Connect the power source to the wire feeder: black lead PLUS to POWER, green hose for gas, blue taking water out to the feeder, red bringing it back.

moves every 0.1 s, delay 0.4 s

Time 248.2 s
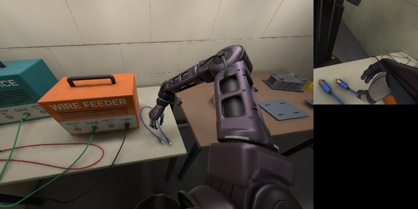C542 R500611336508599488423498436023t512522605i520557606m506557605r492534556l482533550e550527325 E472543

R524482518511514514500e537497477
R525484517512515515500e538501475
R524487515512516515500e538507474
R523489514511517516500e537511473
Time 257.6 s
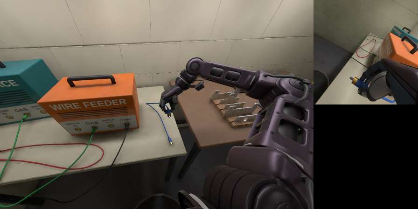C542 R511579332500597475400500501010t512528604i520551605m505551605r492535547l482535543e585541307 E472543

R510485497499531500500
R511485497500531500500
R511485497500530501500
R510485496499530501500
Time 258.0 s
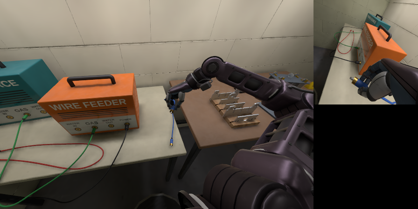C542 R515573331489597476410500543010t512528604i520551605m505551605r491536547l481535543e594546297 E472543

R509485496499530500500
R507489497500523500500
R504492498500516500500
R503495499499511500500
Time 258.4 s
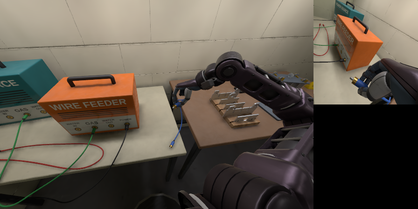C542 R520566330479596483436499577010t512528604i520551605m505551605r491536547l481535543e598551291 E472543

R502495499499510500500
R502495499500509500500t503515495i498492497m500493497r500501500
R502496498500508499500
R501498499500505499500e502490493
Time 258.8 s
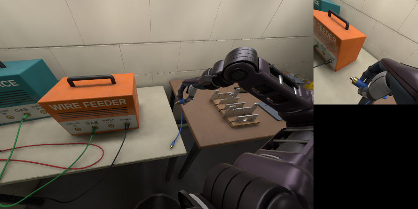C542 R523562330474596490462499593010t512528604i520551605m505551605r491536547l481535543e599552289 E472543

R499499499500502500500
hold
hold
hold
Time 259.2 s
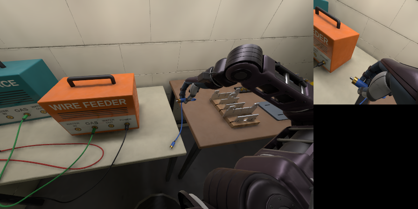C542 R524561329473596493474500597010t512528604i519551605m506551605r491536547l481535543e599549289 E472543

hold
hold
R498500501
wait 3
R499499499
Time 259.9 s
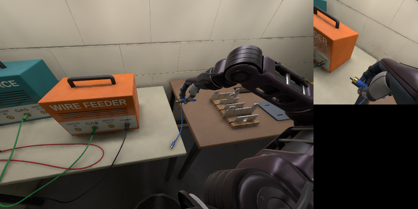C542 R524561329473596493475500597011t512528604i519551605m506551605r491536547l481535543e599548288 E472543

B501503500
B503509500
B506517500
B508524500
B510530500
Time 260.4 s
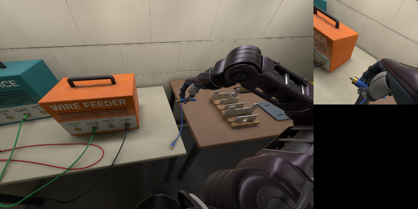C542 R524561330473596493475500597011t512528604i519551605m506551605r491536547l481535543e599548288 E472543

B512535500
B514541500
B516546500
B517551500
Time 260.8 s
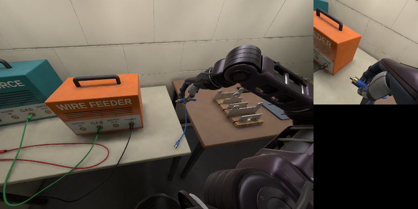C542 R523561329473596493475500597011t512528604i519551605m506551605r491536547l481535543e600548288 E472543

B519555500
B521560500
B521562501
B521564501
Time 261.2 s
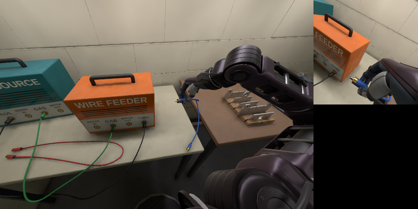C542 R523561329473596493475500597011t512528604i519551605m506551605r491536547l481535543e602548289 E472543

B522566500
B524568500
R498500500t500509497m500497499 B524568500
Rt500508497i500495499m500497499 B523568500
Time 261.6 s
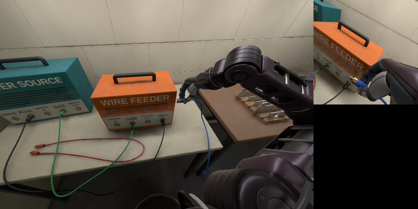C542 R524561329473596493475500597011t512528604i519551605m506551605r491536547l481535543e603548289 E472543

Rt499496503i501500502m500500503r500497509l501497507 B494482500
Rt499496503m500499503
Rt499498503i501497501m500498502
Rt500500501i500497500m500499500r500500502l500500502
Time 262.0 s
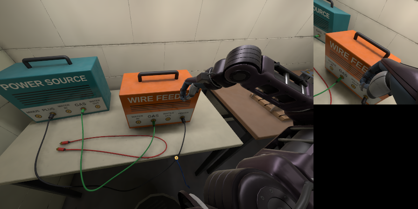C542 R524561329473596493475500597000t514538602i519546604m505545603r491536547l481535543e603548289 E472543

Rt501509497i499494498m500495498r500501499l500501499
R462489482t501516493i498491496m499491495r500500497l501500498
Rt502519491i498490496m499490495l501500498
Rr500500498l501500498
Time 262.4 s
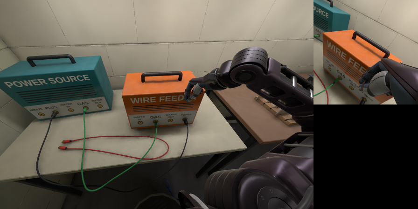C542 R527563330471595492475501597000t513535605i520545606m505544606r491533555l482532550e594549282 E472543

Rr500500498l501500498
Rm498493496r500500498
R498499497t501515492i497492496r500500498l500500498 B499500500
Ri497492497r500500498l500500498
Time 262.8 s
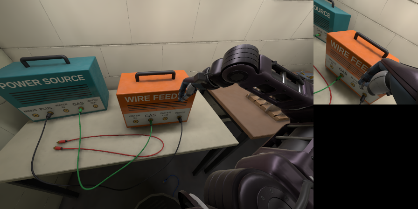C542 R523560330475597494474499597000t513539603i521542605m506541604r491533553l482533548e602547292 E472543

Rt502512494i497493497m501496498r500500498
Rr500501498l500501498
Rt502507496r500501498
Ri498494498 E501504
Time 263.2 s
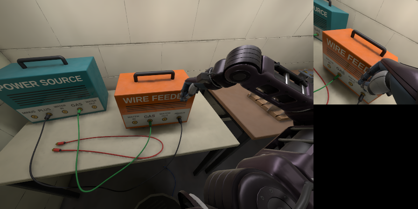C542 R523561329473596493475500597000t513543601i521541605m503538603r492533551l482533546e599548288 E472543

Rt501507496r500501499l500501499 E510524
R498499499i498494498r500501499 E522553
Rt500506496i498494498 E533580
Rt500506495i498495498r500501499l500501500 E536590
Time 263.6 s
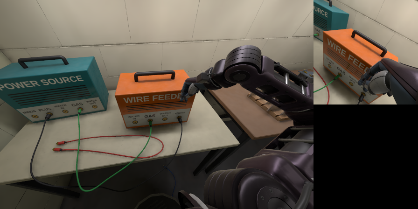C542 R524561329473596493475500597000t513546600i521541605m504537602r492534548l482534544e599548288 E472543

Ri498495498 E531577
hold
Rt500507496
Rt499507497i499497498
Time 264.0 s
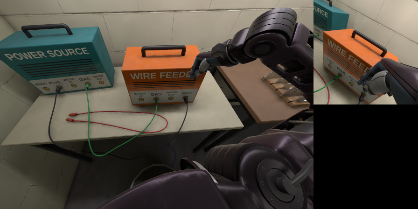C555 R533557330472596496484500599000t513546600i522541605m504537602r492535547l482535543e604544282 E478556

Ri499497498
Ri499497498
Ri499497497
Rt499506497
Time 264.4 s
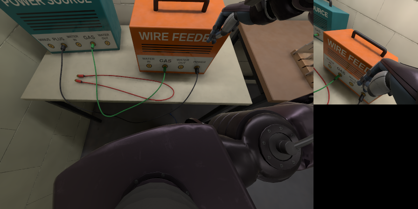C567 R541555331472596498492500600000t513545599i522539605m504536602r492536547l482535543e608541277 E483568

Rt498501500i500500498m501501500r500501499l500500499 B499500500
Rt497492504i502505501m501505502 B495502500
Rm501504502r500500501l501500500 B488505500
Rr500499502l501499502 B479507500
Rr500499503l501499503 B471510500
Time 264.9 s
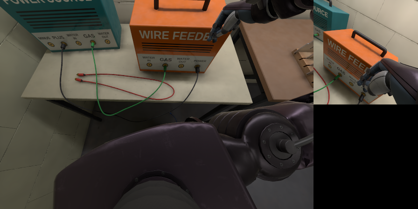C567 R541554331472596498492500600000t513546599i521539604m504536602r492536547l482535543e608541277 E483569

B463512500
Rt495492502r500499502l500499502 B457514500
B451516500
B446519500
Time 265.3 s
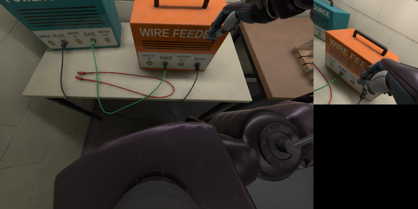C568 R541555331472596498492500600000t514545600i523542604m505538602r492536547l482535542e608541275 E483569

B442520499
B438521499
B436522500
Ri501502501 B435522500
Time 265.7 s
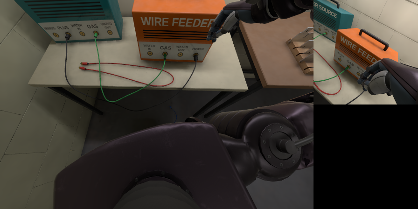C568 R541555331472596498492500600000t514545600i523542604m505538602r492535550l482534546e608541277 E483569

B433523500
B434522500
Rm500504502 B436522500
B438521500
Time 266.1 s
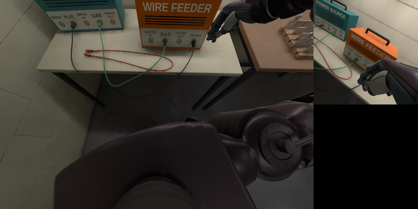C567 R541554331472596498492500600000t514545600i523542604m505537602r492534550l482534546e608541278 E483569

B442520500
B446518500
B451516499
B456515500
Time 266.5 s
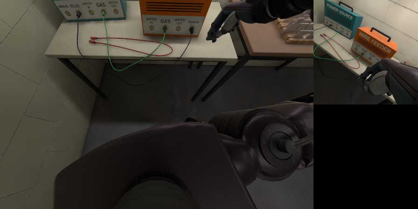C567 R541554331472596498492500600000t514544600i524543605m505537602r492534550l482534546e608541278 E483569

B463513500
B471510500
Ri500499500 B478507500
B486505500
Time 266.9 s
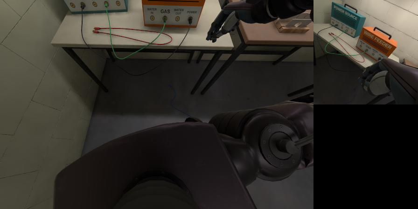C567 R541554332472596498492500600000t514544600i524544605m504537602r492534550l482534546e608541275 E483569

hold
Ri499500500
Rm500504503
Ri499500499
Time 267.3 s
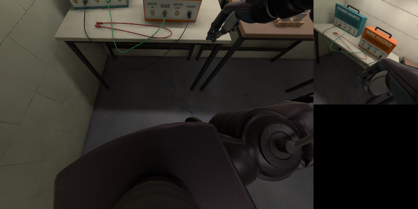C567 R541554332472596498492500600000t514543601i524544605m504537602r492534550l482534546e608541277 E483569

hold
Rt496494501
hold
hold
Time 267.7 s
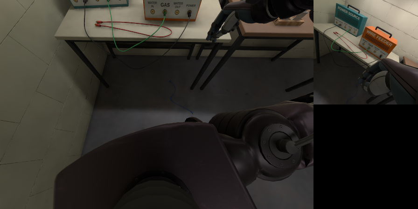C568 R541555331472596498492500600000t514543601i523543605m504537602r492534550l482534546e608541277 E483569

hold
Ri499499500
hold
E498494
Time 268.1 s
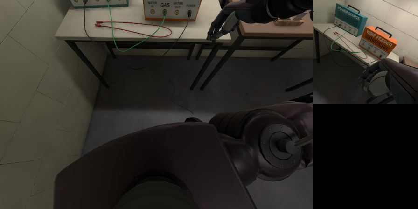C567 R541554331472596498492500600000t514542600i523543604m504537603r492534550l482534546e608541277 E483569

E492471
E484441
E478416
E476411
Rm499505503 E481428
hold
Rt497494502
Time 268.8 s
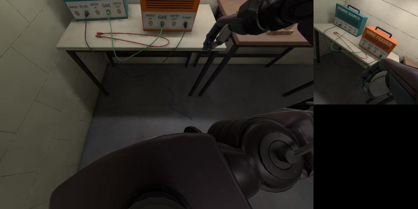C562 R538556330472596497490500599000t514542600i523543604m504537603r492534550l482534546e607542278 E481563

hold
Rm500504502
hold
hold
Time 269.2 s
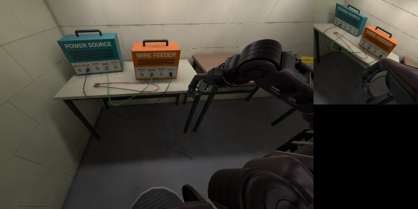C543 R530561328473596495481500598000t513542600i523543604m504537603r492534550l482534546e603547281 E476544

hold
R504512497500493499500t497494502m500505502r500500501
R510526494500486499500t497487503i501505501m500511503r500500502l500500501
R515538491501479499500t496478503i501513500m499519503r500499504l501499502
R518545489501475499500t496476503i500516500m500521502r500499504l501498503
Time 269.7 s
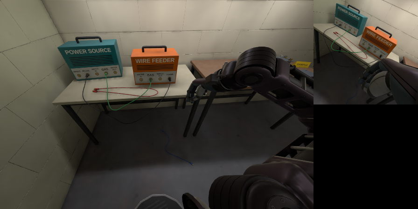C542 R530561328473596495481500598000t513541600i522543604m504538604r492534550l482534546e602548282 E476543

R520550488501472498500t499485501i499512500l501499502e507509464
R521552488501471498500t501494500i498506500m501506499e504509472
R521554488502470498500l500501501e502507481
R521554488502470498500t501500500e501503490
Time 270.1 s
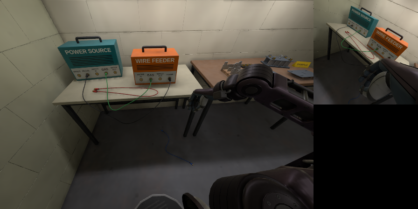C542 R533570325475596490464500593003t511532603i523547605m504547606r492534552l482533547e606550272 E476543

R521555487502469498500t501501501i499500500e500505498
R521554487502469498500m501499500l500500501e499507505
R521554488503469498500
R521555487503469499500t501501500
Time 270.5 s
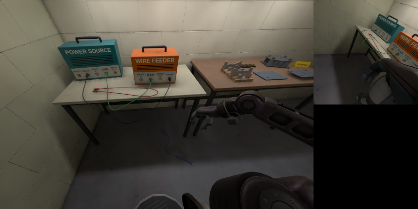C542 R543594320483597483427499568029t511518603i521559605m504560605r492533555l483532549e608553260 E476543

R521554487502469499500
R522554487502469499500t501501500i499500501e493498533
R522553488503469499500e490494541
R522554487503469500500e486495547
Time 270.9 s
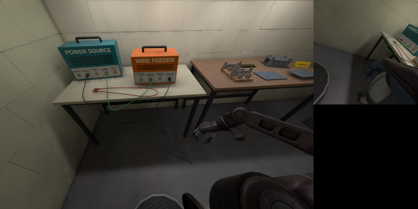C542 R553617314493598480405500531028t512518604i521559605m505559605r492533555l482533550e608555261 E476543

R521554487503469500500e480504548
R520553487503470500500e477513544
R518547489503473500500e478520534
R515539490502478501500e483524522
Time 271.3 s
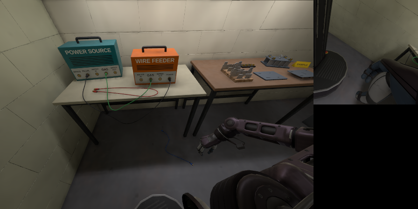C542 R562640309502598482401500488027t512519604i520559606m505559605r492533555l482533550e605555274 E476543

R511528491501484501500
R507518494501489500500
R503509497
hold
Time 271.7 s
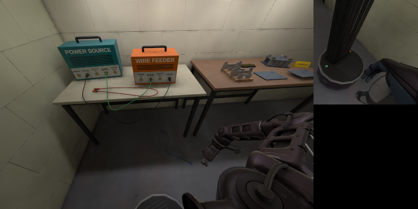C542 R571661304507599487413500451027t512519604i520559606m505559605r492533555l482533550e597559292 E476543

hold
hold
hold
hold
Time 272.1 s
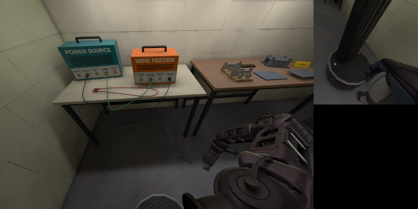C542 R574667302508599489420500440027t512519604i520559606m505559605r492533555l482533550e593565296 E476543

B502495503
B504485509
B507474516
B510465522
B513458527
B515453530
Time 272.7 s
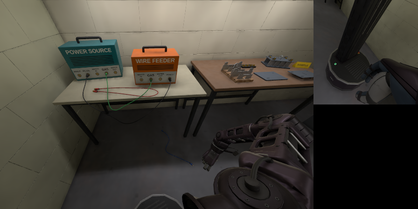C542 R574667303508599489420500440027t512519604i520559606m505559605r492533555l482533550e593565296 E476543

B517448532
B517446533
B517447534
B516450532
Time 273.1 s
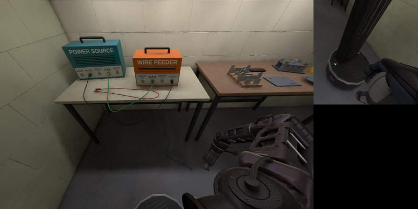C542 R574667303508599489420500440027t512520604i520559606m505559605r492533555l482533550e592565293 E476543

B514454529
B511462524
B509470519
B507479513
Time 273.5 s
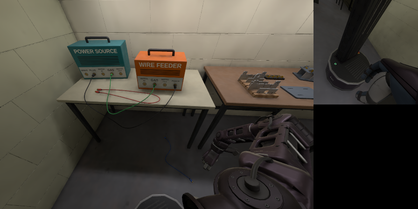C542 R573668302508599489420500440027t512519604i520559606m505559605r492533555l482533550e591565293 E476543

B503489507
hold
hold
hold
